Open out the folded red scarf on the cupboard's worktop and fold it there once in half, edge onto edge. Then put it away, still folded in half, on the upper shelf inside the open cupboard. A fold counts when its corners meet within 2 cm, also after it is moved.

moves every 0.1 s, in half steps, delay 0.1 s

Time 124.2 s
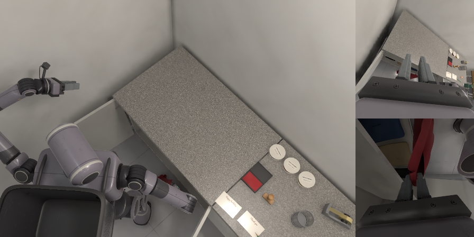C567 R476983339489587547424523439015e507867297 L376797418567563540571462442022e277789370

R438414527490482521500 L498514498502504498503
R436416527490482519500 L496516497502506498500
R436418527488482520500 L496518497502508498500
R436422525488482520500 L496518497502508498500
R438424525489482518500 L496518497502506498500
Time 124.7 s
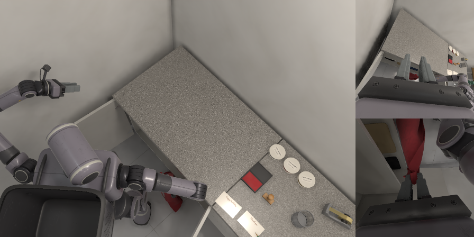C567 R461962345468587537432506427015e515855308 L375801417569561538568462437025e275792370

R439432523487484516500 L496520497502506498500
R439438521487484516500 L496522497505508497500
R440442519487484516500 L496526497505510497504
R439442521485484516500 L497528495505510497500
R438440525485482516500 L495530495505510497506
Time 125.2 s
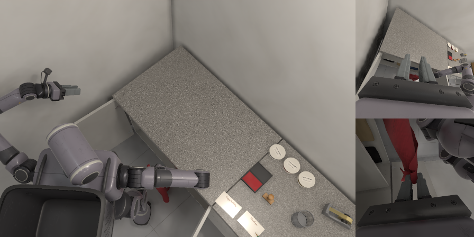C567 R445944352451584521444488418016e518847319 L374807416573559535563463431025e271797371

R439432532487482514500 L495534495507512497500
R442426540490482512500e496494546 L492536497507512497503
R449422546488482510500 L495536495507512495500
R456422551486482508500 L495536495507512495500
R458420551487482506500 L495536495507512495500
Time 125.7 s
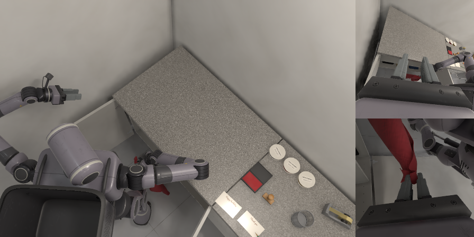C567 R430926361440580503459473413016e517845331 L373816415578554530554465423034e266805370

R462420552489484504500 L495536495507512495505
R466416551491484502500 L492536497507512495500
R469414547496484501500 L492536499507510495503
R476410544504482503500 L490536498507510493500
R482408541512482502500 L490536498507510493500
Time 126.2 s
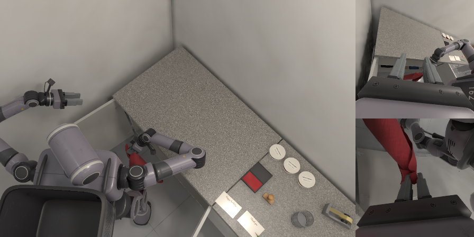C567 R420901375439578486476465409016e513843347 L372826414584548524542469415042e262815369

R499516494498504500500 L496500501500500500500
hold
hold
L495500503500500500503
hold
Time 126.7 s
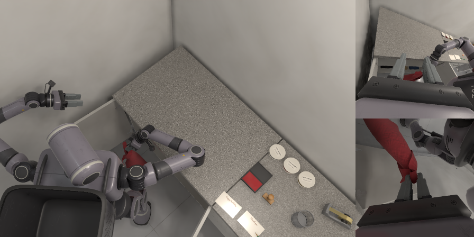C567 R420900376439578486476465409016e513844346 L372827413584548524542469415042e262815369

L496502501
R498500502
hold
L495500503
hold
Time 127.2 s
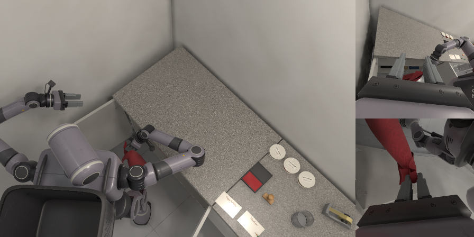C567 R420900376439578486476465409016e513843346 L372827413584549524542469415045e262815369

hold
hold
hold
hold
hold
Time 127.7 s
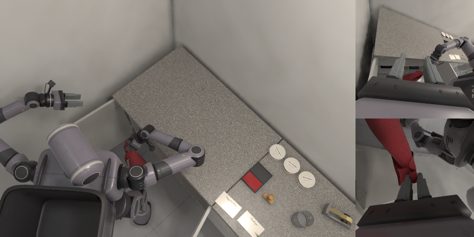C567 R420900376439578486476465409016e513843346 L372827413584549524542469415045e262815369

hold
hold
hold
hold
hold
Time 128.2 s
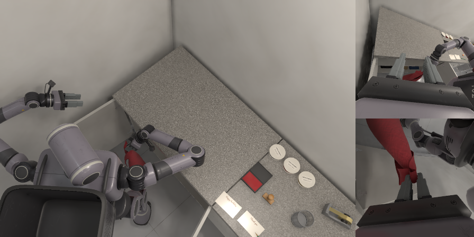C567 R420900376439578487476465409016e513843346 L372827413584549524542469415045e262815369

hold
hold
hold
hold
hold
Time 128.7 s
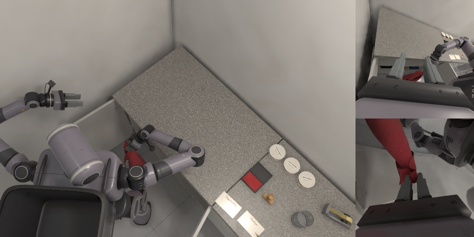C567 R420900376439578486476465409016e513843346 L372827413584549524542469415045e262815369

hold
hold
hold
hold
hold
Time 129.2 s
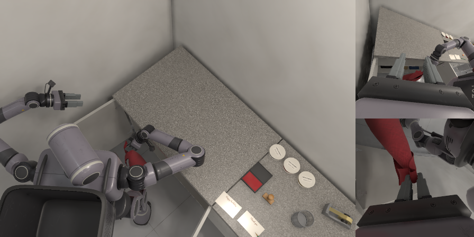C567 R420900376439578487476465409016e513843346 L372827413584549524542469415045e262815369

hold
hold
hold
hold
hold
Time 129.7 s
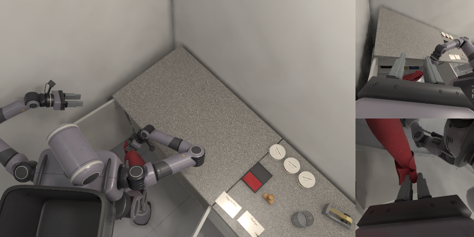C567 R420900376439578487476465409016e513843346 L372827413584549524542469415045e262815369

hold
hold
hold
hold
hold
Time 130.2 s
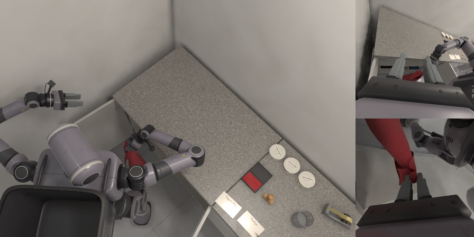C567 R420900376439578487476465409016e513843346 L372827413584549524542469415045e262815369

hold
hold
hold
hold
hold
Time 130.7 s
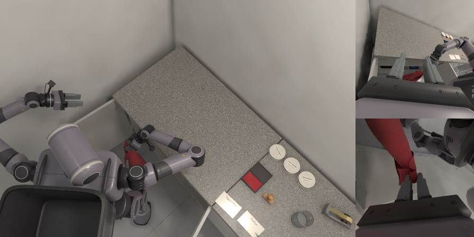C567 R420900376439578487476465409016e513843346 L372827413584549524542469415045e262815369

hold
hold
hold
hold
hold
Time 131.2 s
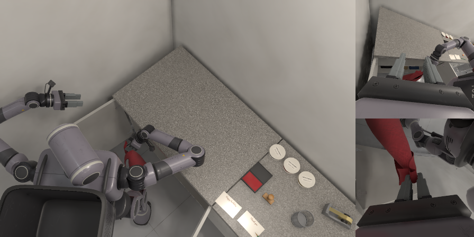C567 R420900376439578487476465409016e513843346 L372827413584549524542469415045e262815369

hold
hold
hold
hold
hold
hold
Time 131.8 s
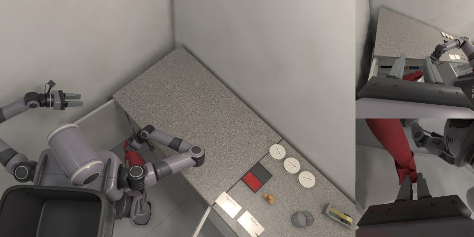C567 R420900376439578487476465409016e513843346 L372827413584549524542469415045e262815369

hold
L520496493500500500521
L543492486
L497504508
L497504506
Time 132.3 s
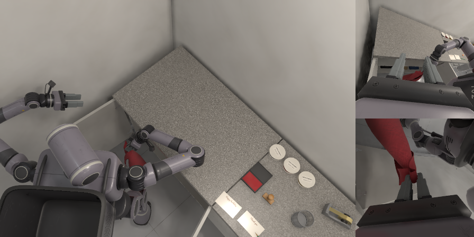C567 R420900376439578487476466409016e513843346 L372826413584548524542469415045e262814369

L497504504498500500500
hold
hold
hold
L485470493
